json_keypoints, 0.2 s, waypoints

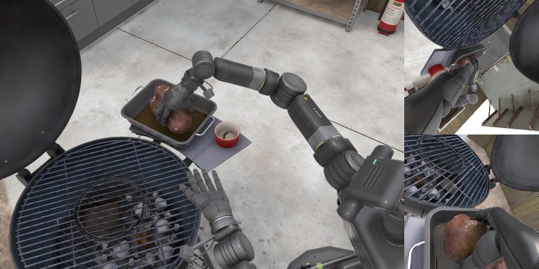R 557 -577 76, -3 -4 -100, 99 16 -4, 93, tips 14 -7 124, 22 98 125, 4 103 125, -12 104 122, -28 96 106. L 546 -243 243, 11 -78 62, -8 61 79, 29, tips 55 -104 74, 26 -142 99, 4 -154 102, -17 -145 98, -39 -120 88. Camera 627 254 971, -12 -63 -77, -98 18 0
{"right": {"points": [560.9, -571.9, 195.4, 501.0, -585.7, 77.8, 612.6, -567.5, 73.3], "thumb": [14.5, -7.5, 124.3], "index": [21.9, 98.3, 125.3], "middle": [4.3, 103.0, 125.1], "ring": [-12.3, 104.0, 121.8], "little": [-27.8, 96.1, 106.5]}, "left": {"points": [532.3, -149.4, 169.0, 543.9, -228.1, 262.2, 547.9, -257.9, 223.6], "thumb": [55.4, -103.7, 74.3], "index": [26.2, -141.6, 99.5], "middle": [4.1, -153.6, 102.0], "ring": [-17.4, -144.6, 97.7], "little": [-39.4, -120.4, 88.4]}}

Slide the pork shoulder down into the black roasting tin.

{"right": {"points": [560.0, -567.5, 180.8, 508.2, -592.3, 64.5, 604.4, -573.6, 59.1], "thumb": [11.2, 25.8, 126.5], "index": [20.2, 76.2, 127.0], "middle": [3.7, 93.4, 126.2], "ring": [-11.9, 99.9, 123.0], "little": [-27.7, 96.2, 107.0]}, "left": {"points": [532.2, -149.3, 169.1, 543.7, -228.0, 262.1, 547.7, -257.7, 223.8], "thumb": [55.5, -103.6, 74.3], "index": [26.2, -141.6, 98.5], "middle": [4.0, -153.6, 102.1], "ring": [-17.2, -145.4, 97.1], "little": [-39.5, -123.0, 84.9]}}
